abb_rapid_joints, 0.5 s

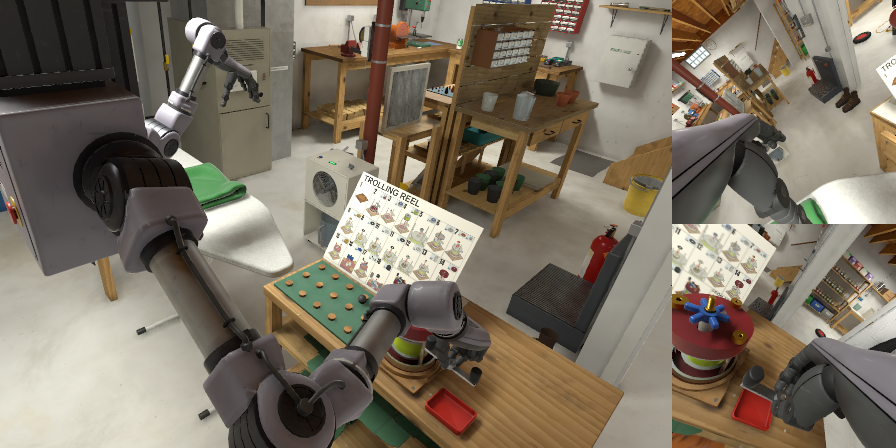R joints -14 66 112 41 -54 36, 459 -513 162, 0 0 -100, 99 -15 0, 10, tips 15 33 124, 21 57 125, 5 59 125, -12 43 56, -28 40 51. L joints 53 27 97 28 -112 3, 592 424 415, 0 0 -100, -100 0 0, 96, tips 15 12 123, 26 -105 124, 5 -106 125, -16 -106 122, -40 -102 103. Torso joints 804. Base. Camera -147 -771 805, 61 61 -51, 73 -68 7
T_ROB_R: MoveAbsJ [-14.4,65.9,111.9,41.4,-53.6,36.2], vmax, fine, tool0;
T_ROB_R: g_MoveTo 10.4;
T_ROB_R: Set_thumb [15.0,33.0,124.0];
T_ROB_R: Set_index [21.4,57.3,124.6];
T_ROB_R: Set_middle [5.0,59.4,125.1];
T_ROB_R: Set_ring [-11.8,42.6,55.7];
T_ROB_R: Set_little [-27.7,40.0,50.5];
T_ROB_L: MoveAbsJ [52.9,27.1,96.7,28.2,-111.9,3.3], vmax, fine, tool0;
T_ROB_L: g_MoveTo 96.0;
T_ROB_L: Set_thumb [15.0,12.0,123.1];
T_ROB_L: Set_index [25.9,-105.4,124.4];
T_ROB_L: Set_middle [5.0,-106.2,125.3];
T_ROB_L: Set_ring [-16.1,-106.4,121.7];
T_ROB_L: Set_little [-39.7,-102.0,103.2];
Set_torso [803.7];
Set_base [0.0,0.0,0.0];

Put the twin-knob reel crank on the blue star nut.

T_ROB_R: MoveAbsJ [9.3,41.0,121.0,31.9,-88.4,25.6], vmax, fine, tool0;
T_ROB_R: g_MoveTo 0.0;
T_ROB_R: Set_thumb [16.9,52.4,116.6];
T_ROB_R: Set_index [20.4,48.5,121.2];
T_ROB_R: Set_middle [5.0,49.1,120.1];
T_ROB_R: Set_ring [-11.6,42.5,56.0];
T_ROB_R: Set_little [-27.5,39.9,50.7];
T_ROB_L: Set_thumb [15.0,11.9,123.1];
Set_base [0.0,0.1,0.0];
